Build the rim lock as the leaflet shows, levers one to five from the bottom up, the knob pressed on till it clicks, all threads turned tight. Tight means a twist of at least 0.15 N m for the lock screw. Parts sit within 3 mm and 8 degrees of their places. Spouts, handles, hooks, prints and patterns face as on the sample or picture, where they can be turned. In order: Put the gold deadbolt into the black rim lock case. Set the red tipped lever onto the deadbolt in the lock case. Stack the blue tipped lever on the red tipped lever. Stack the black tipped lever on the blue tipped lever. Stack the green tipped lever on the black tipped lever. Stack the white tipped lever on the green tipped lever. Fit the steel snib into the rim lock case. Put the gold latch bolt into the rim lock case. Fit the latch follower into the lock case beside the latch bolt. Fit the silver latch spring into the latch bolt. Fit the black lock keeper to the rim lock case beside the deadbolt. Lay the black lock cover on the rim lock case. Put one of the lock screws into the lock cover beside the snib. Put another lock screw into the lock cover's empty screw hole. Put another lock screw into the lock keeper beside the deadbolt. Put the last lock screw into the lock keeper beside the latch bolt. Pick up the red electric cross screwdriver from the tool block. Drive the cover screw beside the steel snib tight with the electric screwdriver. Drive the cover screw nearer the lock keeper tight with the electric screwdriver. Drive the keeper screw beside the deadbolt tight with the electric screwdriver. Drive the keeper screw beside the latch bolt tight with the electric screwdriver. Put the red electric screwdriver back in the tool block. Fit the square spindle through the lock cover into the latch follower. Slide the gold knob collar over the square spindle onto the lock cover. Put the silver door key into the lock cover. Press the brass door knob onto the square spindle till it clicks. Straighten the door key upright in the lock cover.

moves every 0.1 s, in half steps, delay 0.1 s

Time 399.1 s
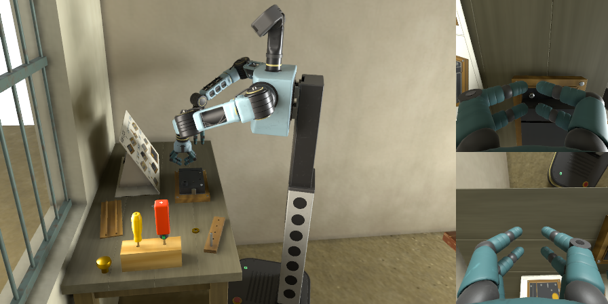C524 R464683699499600501513501401028t519478631i519522631m481522631r481478631e523592734 L449692646498600508599501513010t519513609i519487609m481487609r481513609e465614570

hold
hold
hold
Lt500502503i500498503m500498503r500502503
Lt500512514i500488514m500488514r500512514
Lt500530521i500468522m500468522r500532522
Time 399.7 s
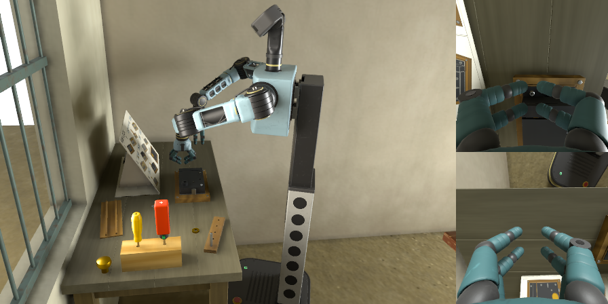C524 R464683699499600501513501401028t519478631i519522631m481522631r481478631e523592734 L449692646498600508599501513017t519517615i519484614m481483614r481516614e465613570

Lt500542517i500456518m500456518r500544518
Lt500536508i500461509m500461509r500539509
Lt500522501i500474501m500475501r500526501
Lt500511499
hold
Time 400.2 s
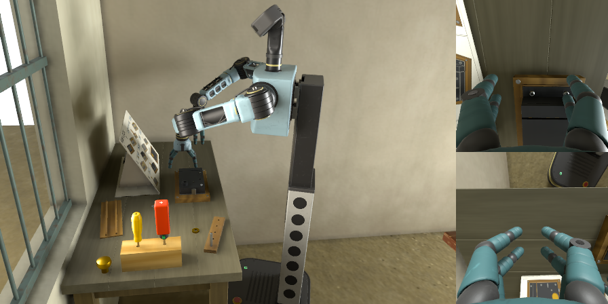C524 R464683699499600501513501401028t519478631i519522631m481522631r481478631e523592734 L449692646498600508599501513112t518564632i519435632m481436632r481565632e465613570

hold
L503492491500498500500t500488500i500512500m500511500r500488500
L502484482500494500500
L503468465500488500500t500490499i500510499m500510499r500490499
L501452447499482498500t500490499i500509499m500510499r500491499
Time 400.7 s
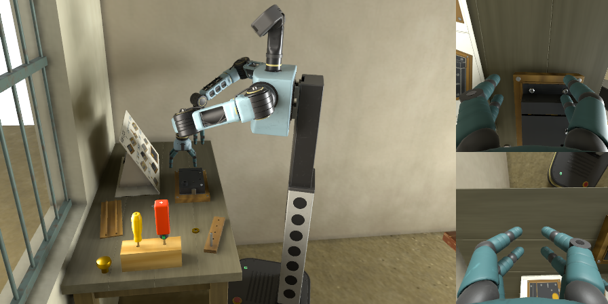C524 R464683699499600501513501401028t519478631i519522631m481522631r481478631e523592734 L449689644498600508599501516093t518554631i519445632m481445632r481555632e464612567

L502434430499476498500t500489499i500510499m500510499r500490499
L502422415499470498500t500488500i500511500m500511500r500489500
L503412405497466499500t500495500i500511500m500510500r500489500
L502410401496464498500t500495500i500505500m500505500r500495500
L502408401496464498500i500504500m500504500r500496500
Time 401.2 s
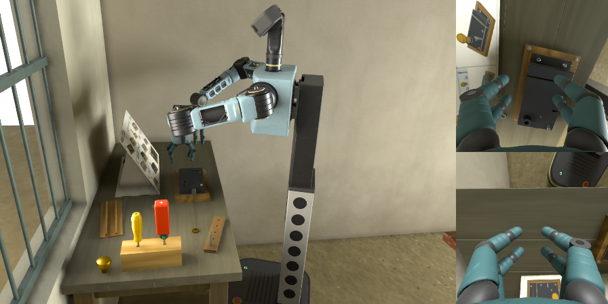C524 R464683699499600501513501401028t519478631i519522631m481522631r481478631e523592734 L449672626496600507593501538066t518541631i519459631m481459631r481541631e462604547

L502408401498464497500t500495500i500505500m500505500r500495500
L504410400498464497500t500499500i500501500m500501500r500499500
L504414397496464498500i500501500m500501500r500499500
L503424391496464498500
L503436384496464498500
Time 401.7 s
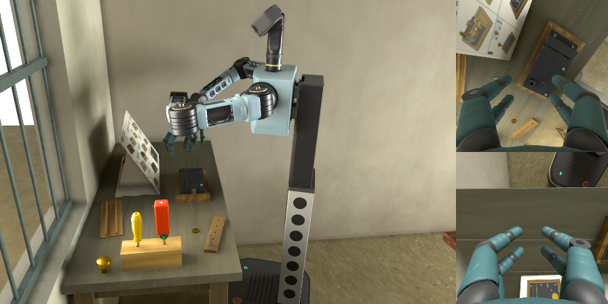C524 R464683699499600501513501401028t519478631i519522631m481522631r481478631e523592734 L449653603496600505579500562061t518538631i519461631m481461631r481539631e468595526

L502458375498464497500
L503474369498464497500
L504486366498464497500
L503492365498464497500
L503494365498464497500
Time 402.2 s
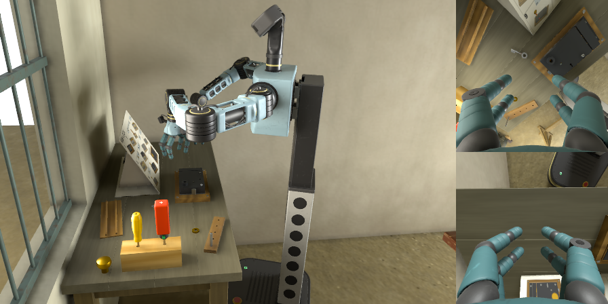C524 R464682699499600501513501401028t519478631i519522631m481522631r481478631e523592734 L450647575496600504559499581061t518538631i519461631m481461631r481539631e485592504

L503494365498464497500
L503494365498464497500
L503494365498464497500
L504496366498464497500
L504494366497464499500
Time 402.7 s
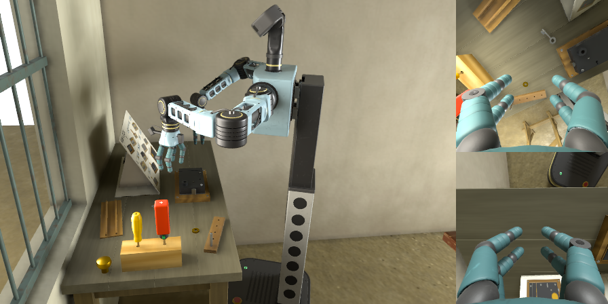C524 R464682699499600501513501401028t519478631i519522631m481522631r481478631e523592734 L450646545498600503534498594061t518538631i519461631m481461631r481539631e508589492

L504494366497464499500
L503494365499464498500
L504494366498464497500e558498491
L504494366498466497500e546500494
L503494369496466498500e538502497
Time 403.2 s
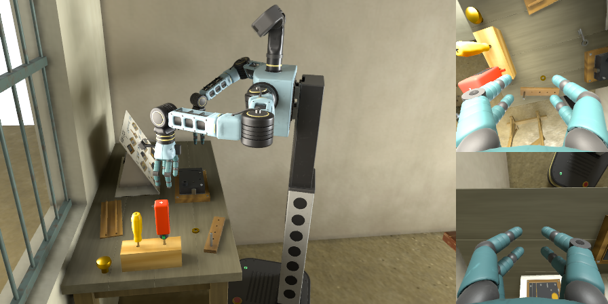C524 R464682699499600501513501401028t519478631i519522631m481522631r481478631e523593734 L450645515499600502507498600061t518538631i519461631m481461631r481539631e523588489

L502494372497466499500e528498499
L504498385497470499500e516502499
L504502407499476498500
L504510440499484498500
L502516470
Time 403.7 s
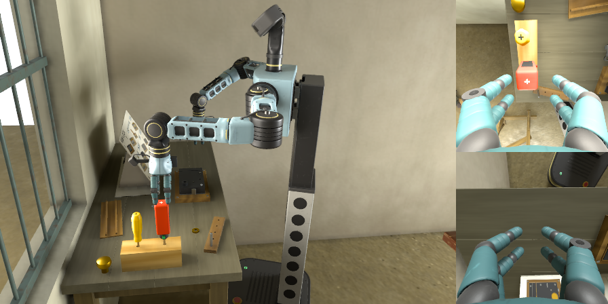C524 R464682699499600501513501401028t519478631i519522631m481522631r481478631e523592734 L451645492500600501486499599061t518538631i519461631m481461631r481539631e527588489

hold
L502506499
L503500501498500501500
hold
hold
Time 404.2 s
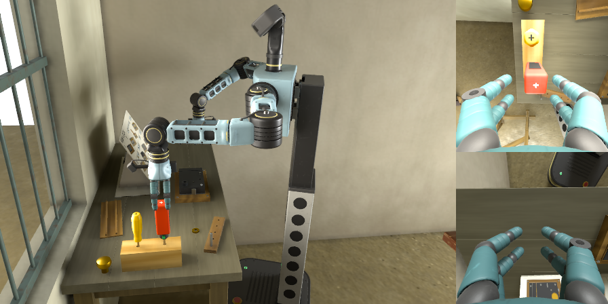C524 R464682699499600501513501401028t519478631i519522631m481522631r481478631e523592734 L451647490500600501485499599061t518538631i519461631m481461631r481539631e528588489

hold
hold
hold
L502498503
L502498506
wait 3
